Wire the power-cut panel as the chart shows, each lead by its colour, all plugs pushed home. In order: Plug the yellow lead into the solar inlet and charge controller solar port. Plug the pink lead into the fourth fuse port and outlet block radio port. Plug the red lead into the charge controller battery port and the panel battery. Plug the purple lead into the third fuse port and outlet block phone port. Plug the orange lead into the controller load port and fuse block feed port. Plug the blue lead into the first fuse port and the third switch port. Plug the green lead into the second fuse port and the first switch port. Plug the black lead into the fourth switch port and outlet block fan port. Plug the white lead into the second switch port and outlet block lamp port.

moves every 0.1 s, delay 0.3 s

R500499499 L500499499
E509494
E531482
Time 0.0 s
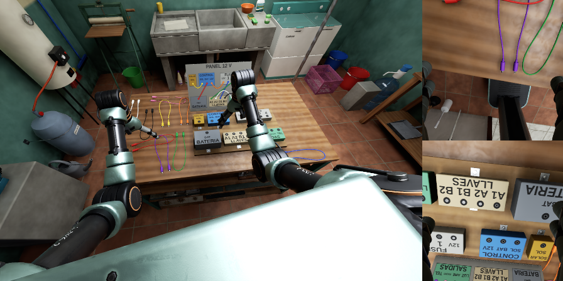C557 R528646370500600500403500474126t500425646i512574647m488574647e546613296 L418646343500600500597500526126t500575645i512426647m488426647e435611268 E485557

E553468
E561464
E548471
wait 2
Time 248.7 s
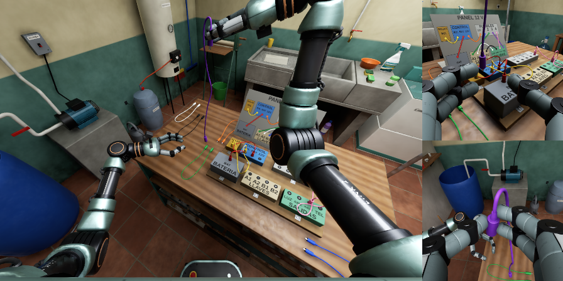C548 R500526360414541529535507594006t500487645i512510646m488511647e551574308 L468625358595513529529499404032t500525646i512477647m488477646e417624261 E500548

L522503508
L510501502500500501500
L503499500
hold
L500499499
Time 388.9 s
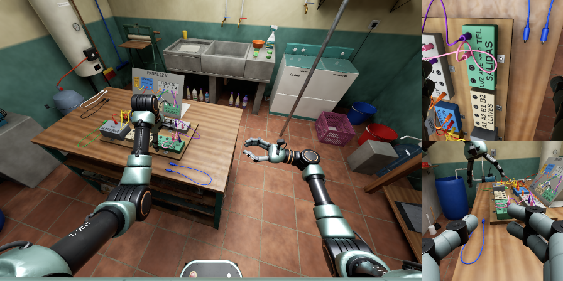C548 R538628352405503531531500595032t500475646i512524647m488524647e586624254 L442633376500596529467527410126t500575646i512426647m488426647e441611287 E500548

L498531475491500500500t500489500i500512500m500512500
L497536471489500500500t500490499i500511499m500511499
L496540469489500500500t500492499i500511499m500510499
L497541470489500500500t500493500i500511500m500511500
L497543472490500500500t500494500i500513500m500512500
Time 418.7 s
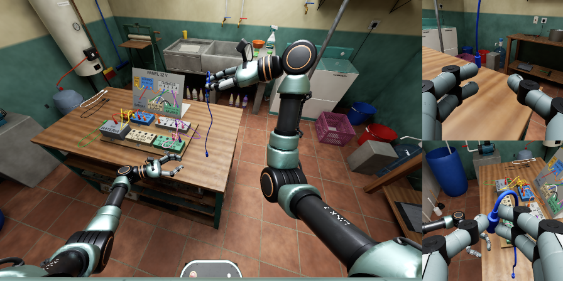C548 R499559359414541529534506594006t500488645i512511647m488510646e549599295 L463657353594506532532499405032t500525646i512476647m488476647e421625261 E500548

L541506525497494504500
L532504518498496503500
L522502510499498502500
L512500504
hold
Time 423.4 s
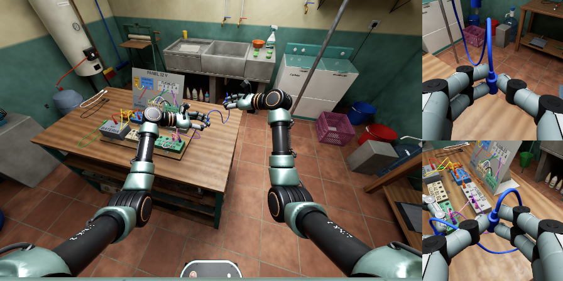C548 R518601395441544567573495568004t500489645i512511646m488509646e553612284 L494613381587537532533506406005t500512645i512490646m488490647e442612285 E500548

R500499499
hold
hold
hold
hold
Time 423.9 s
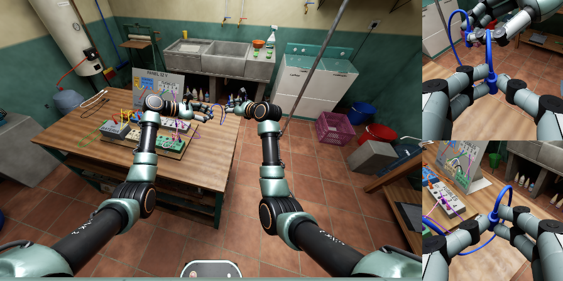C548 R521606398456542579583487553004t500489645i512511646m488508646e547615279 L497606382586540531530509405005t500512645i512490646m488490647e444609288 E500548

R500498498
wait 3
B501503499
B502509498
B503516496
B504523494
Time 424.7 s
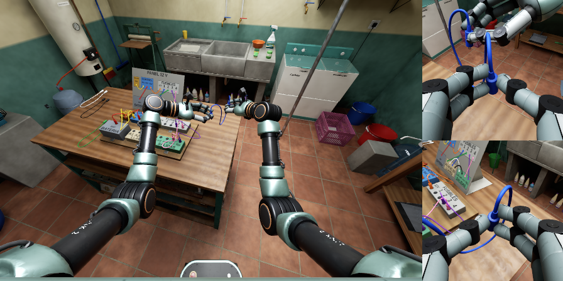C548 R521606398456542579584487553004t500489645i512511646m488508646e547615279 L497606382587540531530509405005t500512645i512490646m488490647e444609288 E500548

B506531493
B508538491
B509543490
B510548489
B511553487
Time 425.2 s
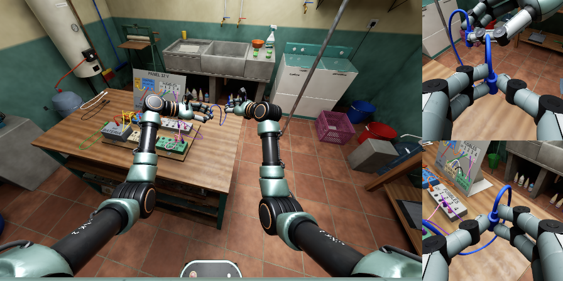C548 R520606398456542579584487553004t500489645i512511646m488508646e546615280 L497606382586540531530509405005t500512645i512490646m488490647e443609288 E500548

B512557486
B513561485
B514565485
B515569484
B515571483
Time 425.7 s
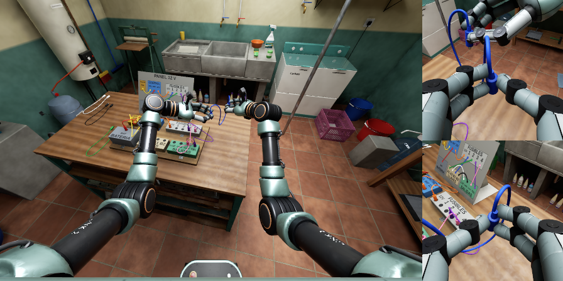C548 R521606398456542579584487553004t500489645i512511646m488508646e544615280 L497606382586540531530509405005t500512645i512490646m488490647e441609289 E500548

R498499499 B516573482
B516573482
B515571483
B515571483
B515570483
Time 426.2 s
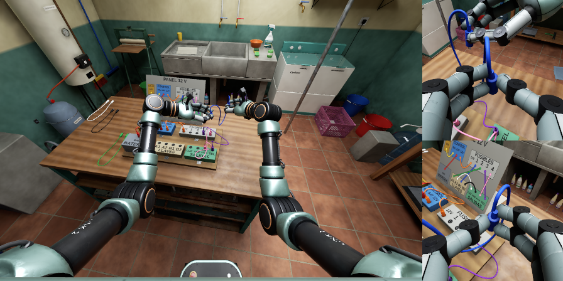C548 R521606398456542579584487553004t500489645i512511646m488508646e547615279 L497606382586540531530509405005t500512645i512490646m488490647e444609288 E500548

B514567484
B513564485
B513562485
B512556487
B511552488
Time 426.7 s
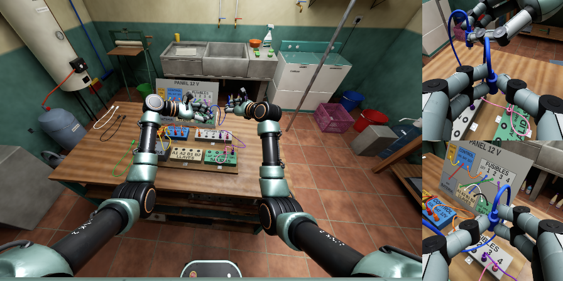C548 R521606398456542579584487553004t500489645i512511646m488508646e544615280 L497606382587539531530509405005t500512645i512490646m488490647e441609289 E500548

B510547489
B509542490
B507535491
B506528493
B504522495
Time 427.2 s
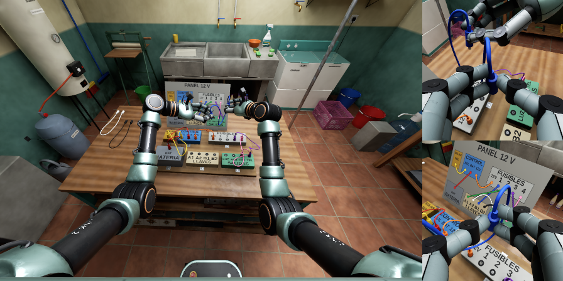C548 R521606398456542579584487553004t500489645i512511646m488508646e548615279 L497606382587539531530509405005t500512645i512490646m488490647e445609288 E500548

L503498498 B503515496
B501507498
hold
hold
hold
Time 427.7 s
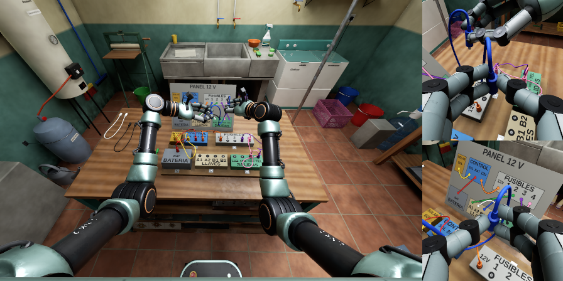C548 R521606398456542579584487553004t500489645i512511646m488508646e548615279 L498606382587539531530509405005t500512645i512490646m488490647e445609288 E500548

hold
hold
hold
hold
hold
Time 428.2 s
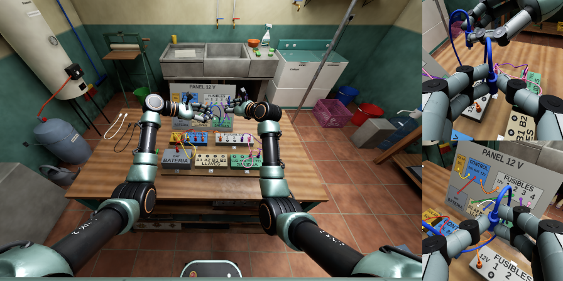C548 R521606398456542579584487553004t500489645i512511646m488508646e547615279 L497606382586540531530509405005t500512645i512490646m488490647e444609288 E500548

hold
hold
hold
hold
hold
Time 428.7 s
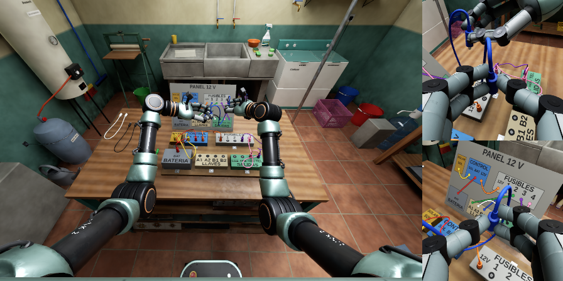C548 R521606398456542579584487553004t500489645i512511646m488508646e547615279 L497606382587540531530509405005t500512645i512490646m488490647e444609288 E500548

hold
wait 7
R500501499 L500500499
R501512500 L500507500
R502526502500499500500 L500515501
R503539503 L500524501
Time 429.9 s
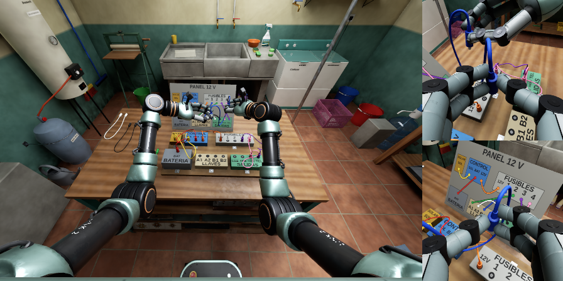C548 R521606398456542579584487553004t500489645i512511646m488508646e547615279 L497606382587539531530509405005t500512645i512490646m488490647e444609288 E500548

R504548503 L501529502
R505553502 L501533501
R506553500 L500532500
R506552498501501500500 L499532498
R506550497 L499531497
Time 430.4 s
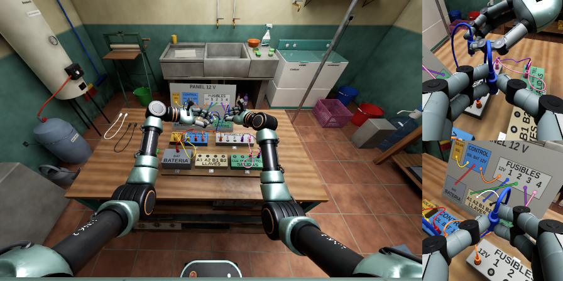C548 R522622400455542579583487554004t500489645i512511646m488508646e549618276 L497615383587540531530509405005t500512645i512490646m488490647e444610287 E500548

R504539497500502500500 L499523498
R503526497 L500516498500500501500
R501513497 L500508498
R501503498
hold
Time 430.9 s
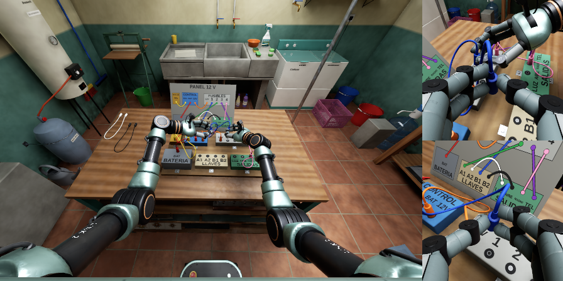C548 R525648400456541580584487553004t500489645i512511646m488508646e552620273 L497632383587539531530509405005t500512645i512490646m488490647e443612285 E500548

hold
R499503499497500497500
R499509499494499495500
R499514499493499494500
R500517499493499494500
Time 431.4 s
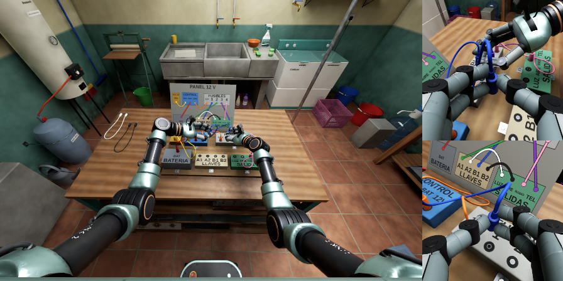C548 R525652399457542580584487552004t500489645i512511646m488508646e553621273 L497634383586540531530509405005t500512645i512490646m488490647e444612285 E500548

R500515498495499496500
R500510498
hold
hold
hold
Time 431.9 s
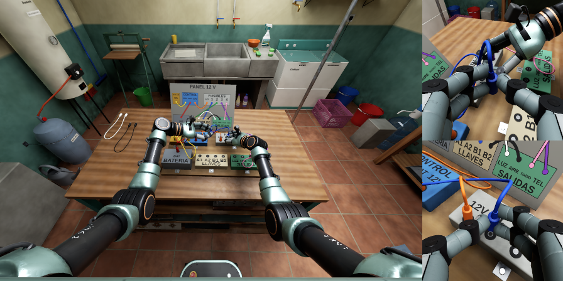C548 R525661399460554574582485555004t500489645i512511646m488508646e552618276 L497634383586540531530509405005t500512645i512490646m488490647e444612285 E500548

R500499499
hold
R500499499
R501501499
R501503499
R501504499
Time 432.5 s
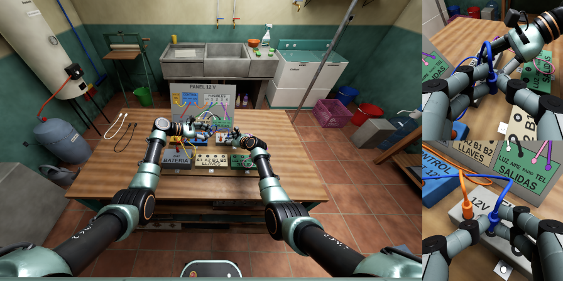C548 R525661399460554574582485555004t500489645i512511646m488508646e552618277 L497634383586540531530509405005t500512645i512490646m488490647e444612285 E500548

R500504499
R500504498
R500506498
R500507498
R500508498
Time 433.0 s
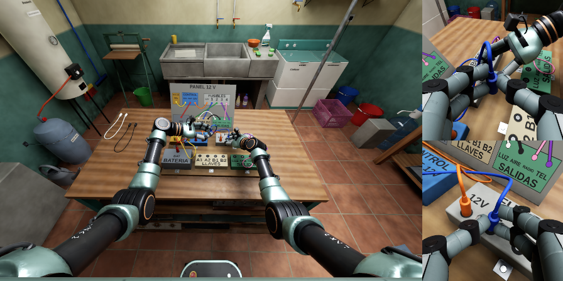C548 R525664399460554574582485555003t500489644i512511646m488508646e552618277 L497634383586540531530509405005t500512645i512490646m488490647e444612285 E500548

R500510498
R500512497
R500513496
R499514496
R499514497498500499500
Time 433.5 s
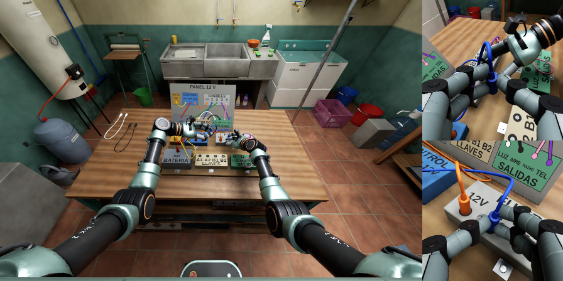C548 R526665400460553575582485555003t500490644i512512647m488508646e552617279 L497634383586540531530509405005t500512645i512490646m488490647e444612286 E500548

hold
R499513496
hold
hold
R500507497499500500500
R500501499
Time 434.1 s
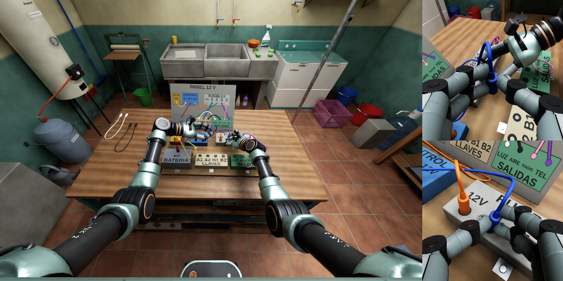C548 R526665401460552576582484554003t500490643i512513647m488508646e552617279 L497634384586540531530509405005t500512645i512490646m488490647e444612286 E500548

R500500500500500499500 L500500500
hold
R500501498500500500500
hold
hold
R499501499502497496500
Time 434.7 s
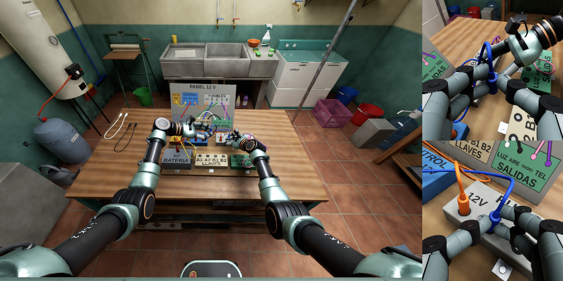C548 R526665400461552576582483554003t500490643i512513647m488508646e552618277 L497634383586540531530509405005t500512645i512490646m488490647e444612285 E500548

R499501498503495492500
R499501498
R499501499501499497500
hold
hold
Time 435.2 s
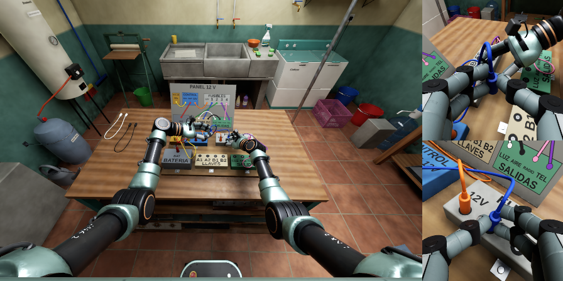C548 R525665400461553575579477557003t500490643i512513647m488508646e552618277 L497634383586540531530509405005t500512645i512490646m488490647e444612285 E500548

hold
R500503499
R500506498
R500508498
R500511498499499500500
R501513497
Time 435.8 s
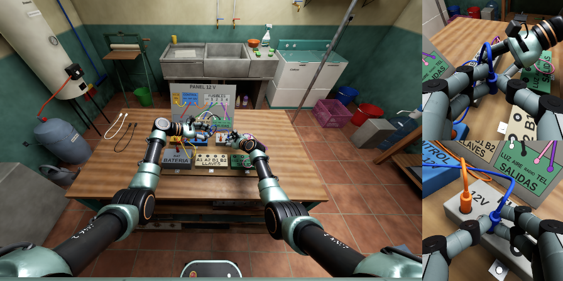C548 R525665400461552576578475557003t500490643i512513647m488508646e552618277 L497634383586540531530509405005t500512645i512490646m488490647e444612285 E500548

R501515497
R500513498
R500514496
hold
hold
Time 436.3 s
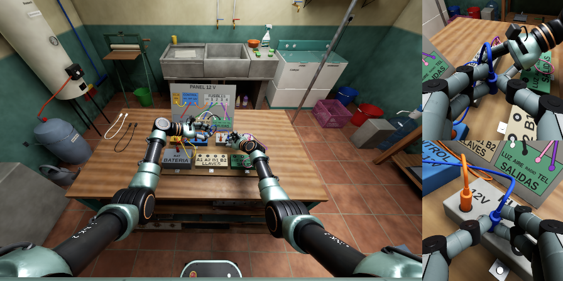C548 R525666401460551576578475557003t500491643i512513647m488508646e552617279 L497634384586540531530509405005t500512645i512490646m488490647e444612286 E500548

R500508498499500500500t500515493m500486494 L502503504
R500502498500500500500t500508496i500490495m500493496 L503505506500501499500
R500501499t500496500i500500498m500504499 L505508507
Rt500489502i500506499m500511500 L506509507
Rt500488502i500507500m500513501 L507510505501501499500
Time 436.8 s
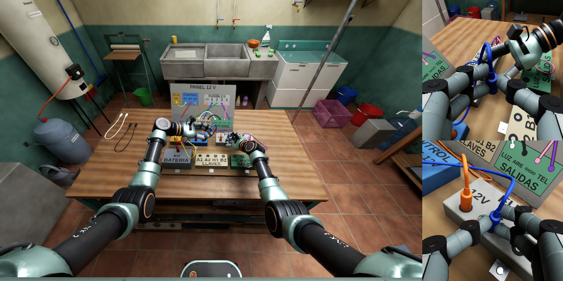C548 R525666401461551577578475557003t500491643i512513647m488508646e552617279 L497635384586540531529509405005t500512645i512490646m488490647e444612287 E500548

R501499496t500489503i500507501m500511502 L506510504
R506488488t500495501m500505501 L505511502
R511477479501499501500t500499500i500501500m500501500 L505511500
R513462473 L506511497
R513451473500499500500t500501500 L506511495500501500500
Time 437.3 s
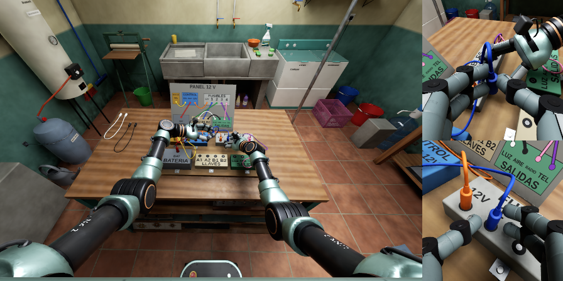C548 R525666398460551576578475557025t500478646i512520647m488520647e552618276 L500641387588538529528509404005t500512645i512490646m488490647e444607290 E500548

R519448477500501500500 L505512494
R526453481499503502500t500497500i500503500m500504500 L503511493500500501500
R536465478499504504500 L503510490
R545474471499504504500i500503500 L504509488
R546481461498504505500 L504507486
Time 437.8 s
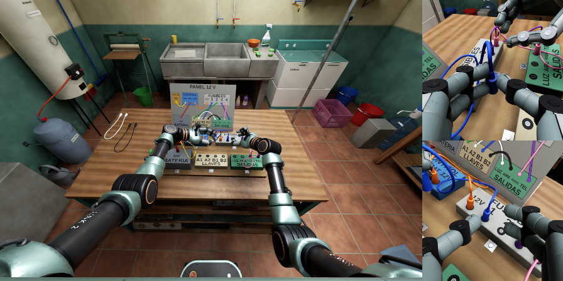C548 R534645387461551577579475557025t500479646i512521647m488520646e556626263 L503648386588538528527509404005t500512645i512490646m488490647e446604293 E500548

R540482456498502505500t500499500 L503504485
R528482450496499505500 L500503484
R516482446494496505500 L498502485
R503485442492494505500 L497501485
R494488443491492505500 L498499485500500501500
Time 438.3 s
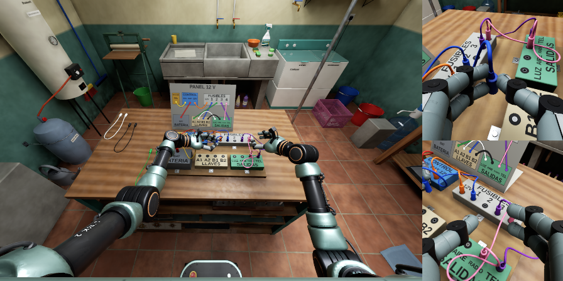C548 R555632368461550577583484553032t500475645i512524647m488524646e579627249 L504652380588539529527510404005t500512645i512490646m488490647e446610286 E500548

R491492455492493504500 L498498487
R491495469494494503500 L498498491
R494497484 L498499496
hold
hold
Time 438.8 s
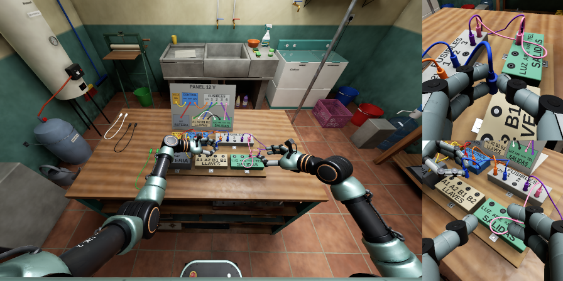C548 R555626341449557565578498562032t500475645i512524647m488524646e608614231 L504652374587540529527510404005t500512645i512490646m488490647e447617279 E500548

hold
hold
hold
L498499498
hold
hold
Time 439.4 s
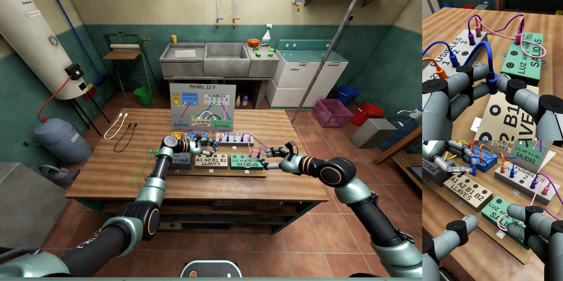C548 R554626338447557563577500564032t500475645i512524647m488524646e612611229 L504652373587540529527510404005t500512645i512490646m488490647e447618277 E500548

hold
L499504498499499501500
L499510498
L499516498500500502500
L498517499500500502500
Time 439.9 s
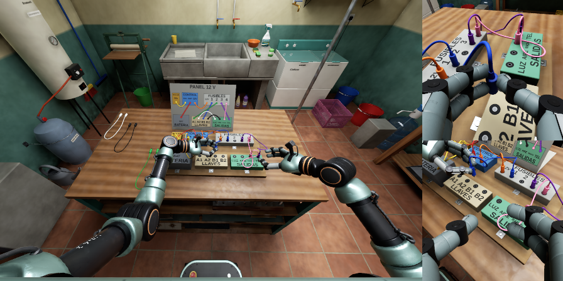C548 R554626338447557563577500564032t500475645i512524647m488524646e612611229 L503653373587541529528509404005t500512645i512490646m488490647e447618277 E500548

L498515499
L498511499
L499505499500500501500
hold
hold
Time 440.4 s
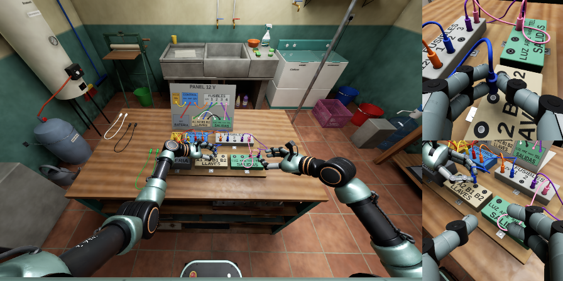C548 R554626338448557563577500564032t500475645i512524647m488524646e612611229 L503661372586543529527509404005t500512645i512490646m488490647e447617278 E500548

hold
hold
L499501498
L499503498
L499505499
L499505499
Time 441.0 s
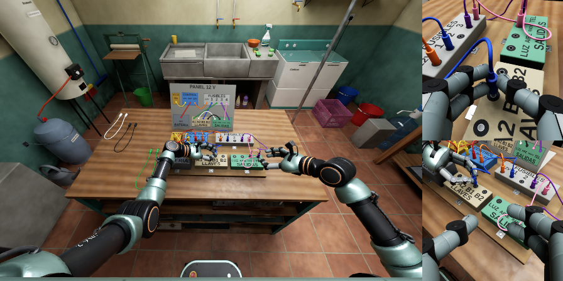C548 R554626338447557563577500564032t500475645i512524647m488524646e612611229 L503662372585543529527509404005t500512645i512490646m488490647e447617279 E500548

L499506498
L499508498500500500500
L499510498
L500512497
L501513497
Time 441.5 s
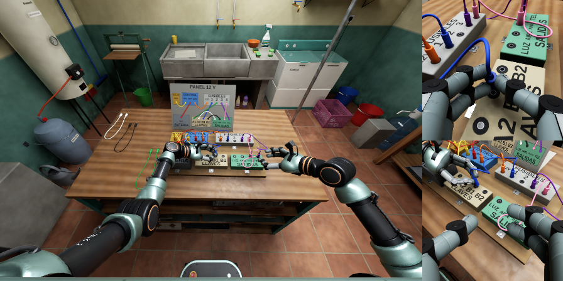C548 R554626339448557563577500564032t500475645i512524647m488524646e612611230 L503664373586543529527510404003t500510644i512490646m488491646e447617280 E500548

L501515496
L502517495
L501499500500500500500
Lt500489495m500510495
Lt500496499i500508497m500503499
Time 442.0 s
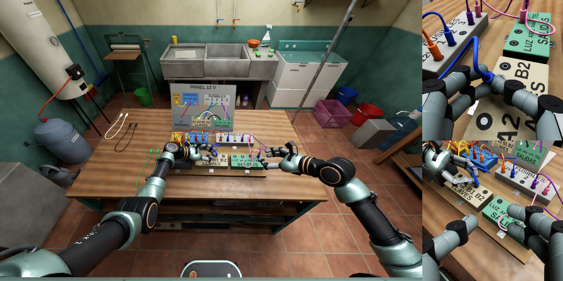C548 R554626339448557563577500564032t500475645i512524647m488524646e612612230 L502666374586542530528511405000t500505642i512486647m488494645e446616282 E500548

Lt500496499i500508497m500503499
Lt500495498i500509496m500504498
Lt500493497i500511495m500506497
hold
L500489499t500493497
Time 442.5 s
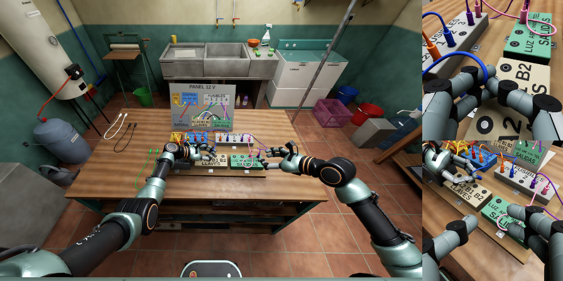C548 R554626338447557563577500564032t500475645i512524647m488524646e612611229 L502665374586542530528511405000t500500640i512496645m488500643e446616280 E500548

L500477498499500501500m500506497
L501470496499501501500i500511495
L501470496499501501500t500493496m500507497
L500479497
L499491498
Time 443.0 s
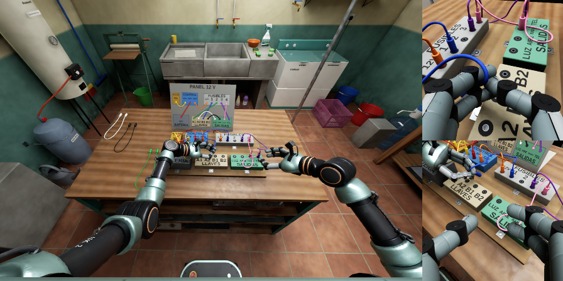C548 R554626338447557563577500564032t500475645i512524647m488524646e612611229 L502657373585543529528510404000t500499640i512496645m488500643e447618277 E500548

Lt500493497m500506497
Lt500498500i500506498m500502499
Lt500502502i500503500m500500501
Lt500501501i500503499
Lt500499500i500505498m500502499
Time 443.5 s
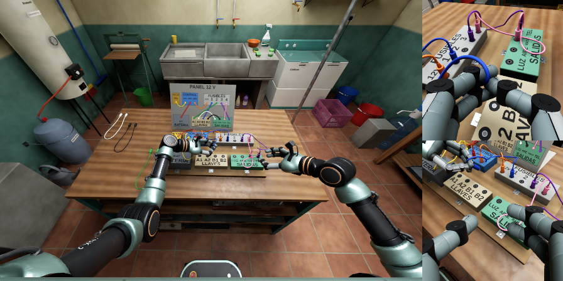C548 R554626338447557563577500564032t500475645i512524647m488524646e612611229 L503652372585544529527510404000t500499640i512498644m488501643e447619276 E500548

Lt500497499i500507497m500504498
L499499500t500495498i500508496m500505497
Lt500493497i500510495m500507497
Lt500497499i500506497m500504498
Lt500500501i500504498m500502499
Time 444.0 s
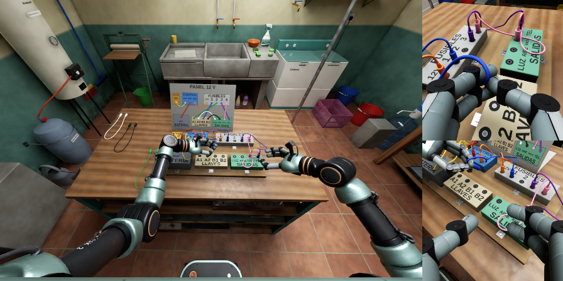C548 R554626338447557563577500564032t500475645i512524647m488524646e612611229 L503652373585543529527510404000t500499641i512497645m488500644e447618277 E500548

hold
hold
Lt500499500
R500499502501501500500 Li500505498
R503500515503503501500
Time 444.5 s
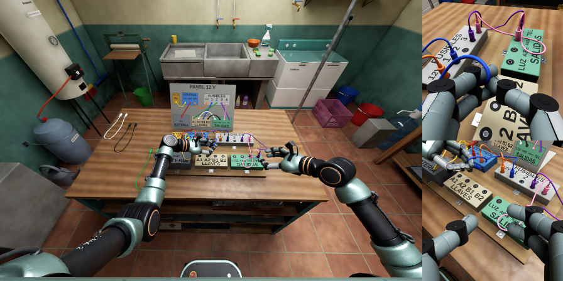C548 R554626338447557563577500564032t500475645i512524647m488524646e612611229 L503652373585543529527510404000t500499642i512497645m488500645e447618277 E500548

R506502530505506503500 Lm500503499
R506505544507509504500
R504509555509511504500
R496512556508510504500
R487516555507508504500
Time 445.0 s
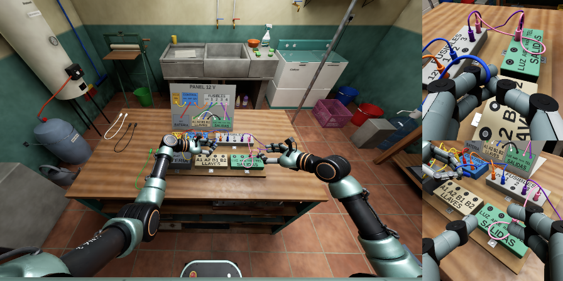C548 R556627348450552569581499559032t500475645i512524647m488524646e606616232 L503652373585544529527510404000t500499642i512497646m488499645e447618277 E500548

R476519551506505504500
R467521546505503504500
R462523538503502503500
R458527533502500502500
R459533526502499501500
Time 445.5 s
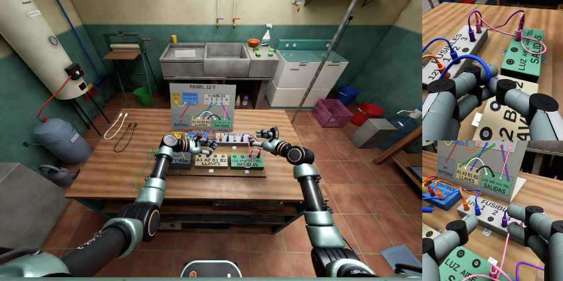C548 R548636379456538581588500548032t500475645i512524647m488524646e573628253 L503652373585543529527510404000t500499642i512497646m488500645e447618276 E500548

R463538520
R476536511500501499500
R490527504
R498514500
hold
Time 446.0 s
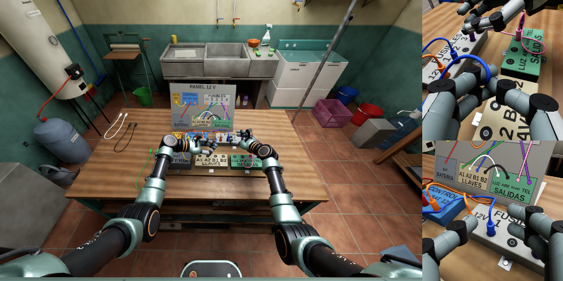C548 R529654393455535582588500548032t500475645i512524647m488524646e556625265 L503652372585543529527510404000t500499642i512497646m488500645e448618276 E500548

hold
hold
hold
hold
hold
R499499500
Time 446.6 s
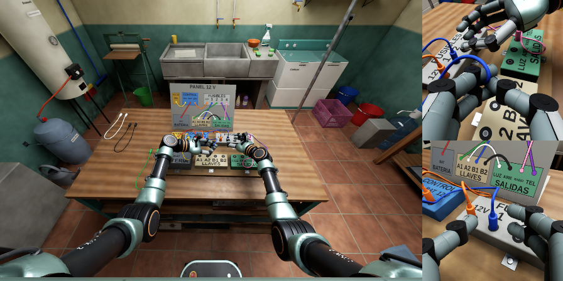C548 R529658393455536582588500548032t500475645i512524647m488524646e555624266 L503652372585543529527510404000t500499642i512497646m488500645e447618276 E500548

hold
hold
R500500500t500501500i500499500
R497510505m500499500
R494520510500500501500t500505499i500496499m500497499
R492518513t500501500i500499500m500499500
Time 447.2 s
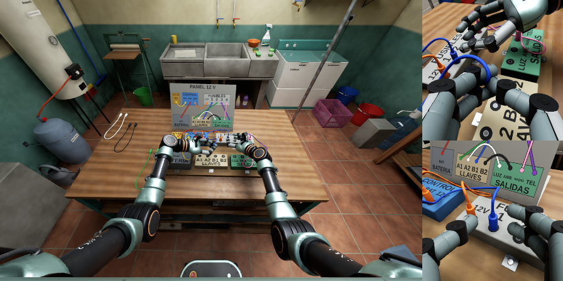C548 R529658394456536582588500548032t500475645i512524647m488524646e555624267 L503652372585543529527510404000t500499642i512497646m488500645e447618276 E500548

R493510513t500504499i500497499m500497499
R495503508t500501501i500499501m500498501
R498500501t500502500i500498500m500499500
Rt500506498i500495499m500496499
Rt500504500i500495500m500496500
